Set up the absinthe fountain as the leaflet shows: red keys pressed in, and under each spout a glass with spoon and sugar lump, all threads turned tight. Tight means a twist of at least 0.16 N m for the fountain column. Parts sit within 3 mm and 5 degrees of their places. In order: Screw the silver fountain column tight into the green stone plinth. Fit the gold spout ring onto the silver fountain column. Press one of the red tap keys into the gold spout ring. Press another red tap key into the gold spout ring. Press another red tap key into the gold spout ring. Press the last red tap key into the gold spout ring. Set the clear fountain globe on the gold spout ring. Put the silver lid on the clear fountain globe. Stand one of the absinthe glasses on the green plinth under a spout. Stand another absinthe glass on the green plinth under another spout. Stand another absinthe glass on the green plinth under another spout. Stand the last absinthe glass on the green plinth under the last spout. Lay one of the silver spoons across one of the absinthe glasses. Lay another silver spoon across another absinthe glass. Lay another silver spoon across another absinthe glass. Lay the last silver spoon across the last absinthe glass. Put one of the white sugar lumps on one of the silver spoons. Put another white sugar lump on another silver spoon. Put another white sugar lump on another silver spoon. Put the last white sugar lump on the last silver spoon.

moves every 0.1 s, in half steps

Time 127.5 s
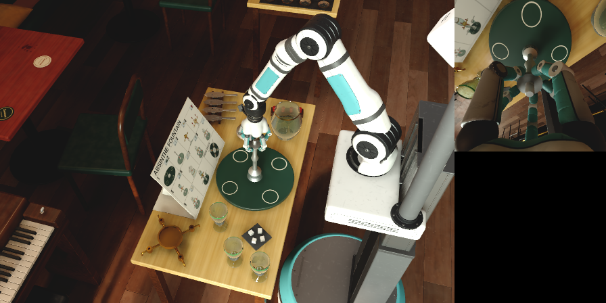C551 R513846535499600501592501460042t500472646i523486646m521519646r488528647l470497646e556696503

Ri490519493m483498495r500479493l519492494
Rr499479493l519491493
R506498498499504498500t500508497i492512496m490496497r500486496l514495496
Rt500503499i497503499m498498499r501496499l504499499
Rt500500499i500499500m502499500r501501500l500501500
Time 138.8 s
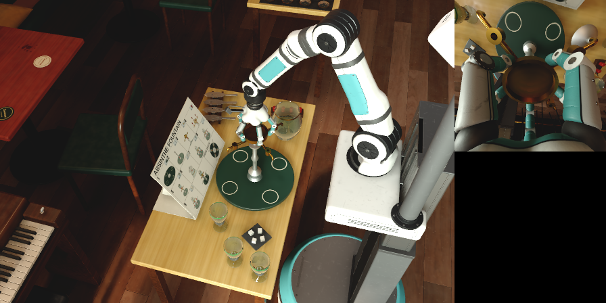C551 R513829534500600500585500552091t500447646i551483646m532543646r468544646l449484646e565688496

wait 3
R502496499
hold
R502498499
hold
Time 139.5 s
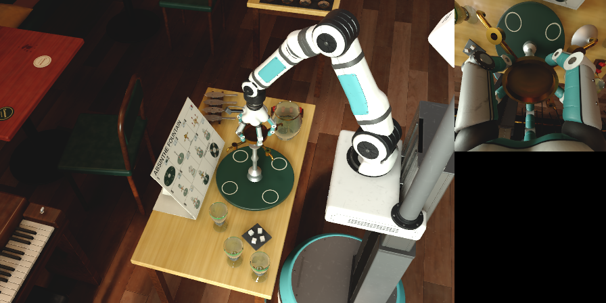C551 R513830534500600501585499552091t500447646i551483646m532543646r468544646l449484646e565688496

R502496499
hold
Rl524506494
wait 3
R503506500498502501500
R500514500
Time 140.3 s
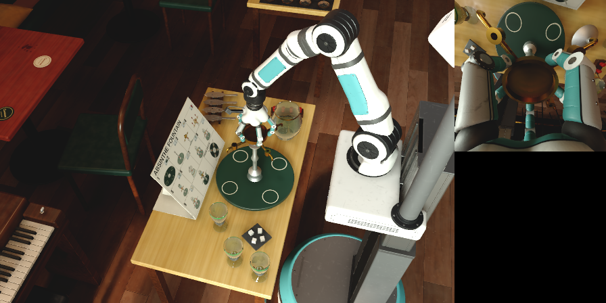C551 R513830534500600500586500552091t500447646i551483646m532543646r468543646l449483646e565689496

R500518500500502500500
R502518499
R503518500
R503516500
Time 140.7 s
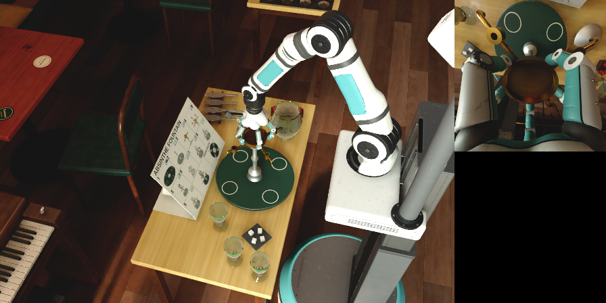C551 R513835534500600500586500551091t500447646i551483646m532543646r468543646l449483646e562691498

R503508500
hold
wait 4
R502500499t500509498i487503498m493490498r507490498l512503498
Rt500501500i499500500m500500501r500500501l501500500
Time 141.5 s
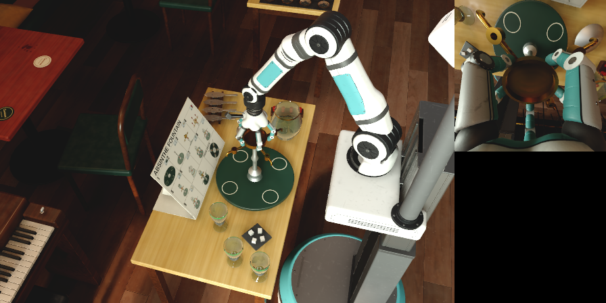C551 R513837534500600500586500551091t500446646i551483646m532543646r468544646l449483646e561692499

Rt500499500i501500500m500501500r500501500l499500500
Rr500501500
Rt500499500i500499500m500500499r500500499l499500500
Rt500499500i500499500m501500500r499500500
Rt500495500i504498500m503503500r497503500l496498500
R503498500t500491500i509497500m505507500r494507500l491497500
Rt500489500i512497500m506509500r494509500l489496500
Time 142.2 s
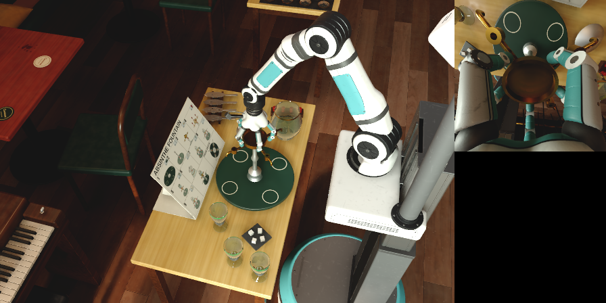C551 R513837534500600500586500551102t500440646i556481646m535547646r465547647l444482646e561692499

Rt500491500i510497500m505509500r494508500l490497500
hold
hold
Rm501501500
Rr500501500
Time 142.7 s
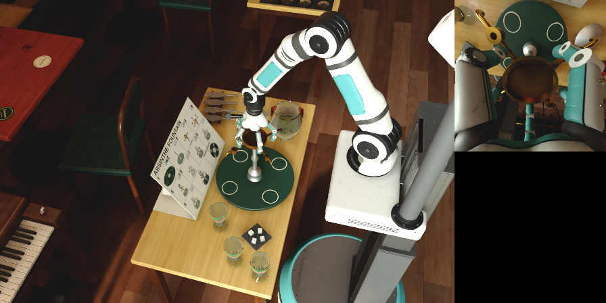C551 R513837534500600500586500551121t500432646i565479646m540556647r459555647l435479647e561692499

hold
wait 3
R504478502t500504500i496501500m498497500r502497500l504501500
R506458508t500507500i493502500m496494500r504494500l507502500
R515450526497500500500t500510500i490503500m494492500r506492500l510503500
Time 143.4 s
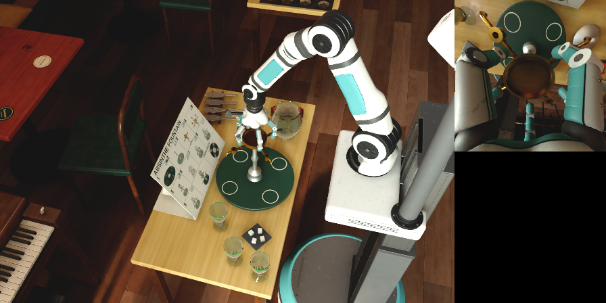C551 R513834535500600500586500551118t500433646i564479646m540555647r460555647l436479646e564689497

R527458548496500498500t500509500i489504500m493491500r507491500l511504500
R538480572493500498500t500507500i488504500m493490500r507490500l511504500
R545502589492502496500t500505500i488504500m493490500r507490500l512504500
R553516598492502496500t500504500i489504500m493490500r507490500l511504500
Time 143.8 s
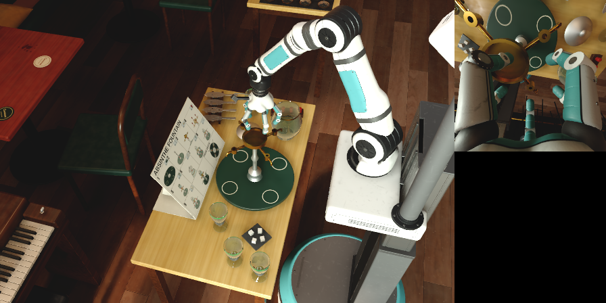C551 R520828549502600495586501551092t500444646i550484646m531543647r469543647l450484646e568690503

R555520601493502498500t500506500i489504500m493490500r507490500l511504500
R557524600494502499500t500509500i489504500m493490500r507490500l511504500
R558526599496502498500t500511500i489504500m493490500r507490500l511503500
R558528599497502500500t500512500i489504500m493490500r507490500l511503500
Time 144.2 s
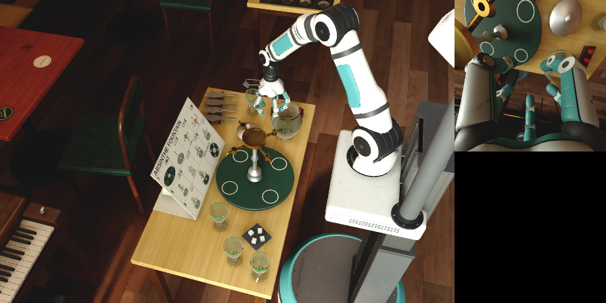C551 R532833572503599490587502549067t500453646i538488647m523532647r477532647l462488647e570698518

R557530597t500511500i489503500m493490500r507490500l511503500
R557532597500502500500t500511500i489503500m493490500r507490500l512504500
R559532596t500511500i489503500m493491500r507491500l511504500
R559532596504502502500t500511500i495502500m496496500r504495500l505502500
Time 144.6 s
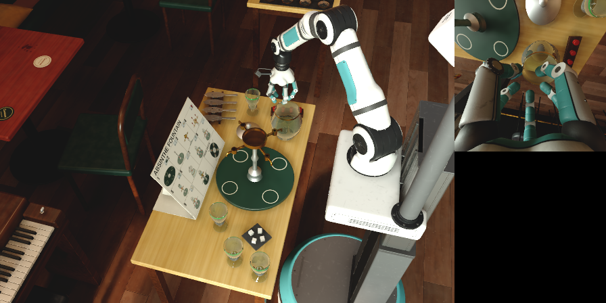C551 R543839591503599488588504548044t500465646i527491647m516522647r484522647l473491647e574709532

R559532593505504504500t500512500i495502500m497497500r503497500l505502500
R558536592507504502500t500507497i488504494m492489494r508489494l513504494
R558544589t500500501i498500500m499498500r501499500l502500500
R556554583507500502500t500500501
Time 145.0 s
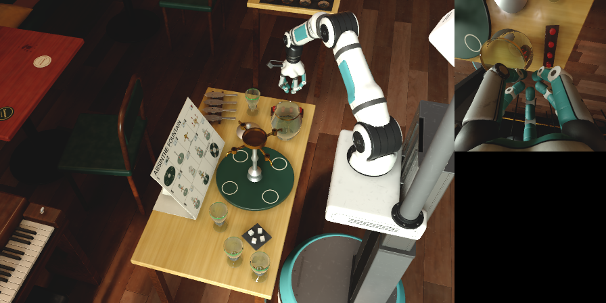C551 R558849615501600491589504546021t500477645i516495644m509513644r491513644l484495644e580723544

R555564571510498503500t500503499i497501499m498497499r502498499l503501499
R547582545511496501500t500516492i481507488m489484488r511484488l519506488
R536596518512494499500t500502500i502500501m502502501r498502501l498500501
R524596499509492498500r495506503
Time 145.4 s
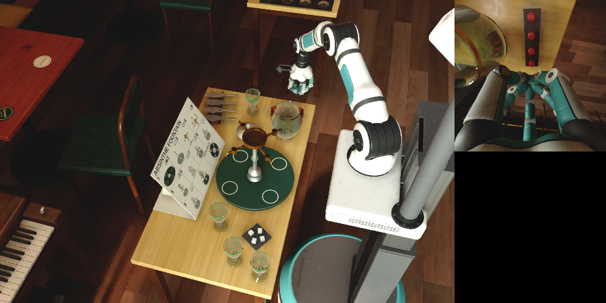C551 R568867626500600497587502549008t500485642i510496641m506508641r494509642l491496641e584739552

R515586491507492500500
R508566491m503505502
R504544495
R500520497
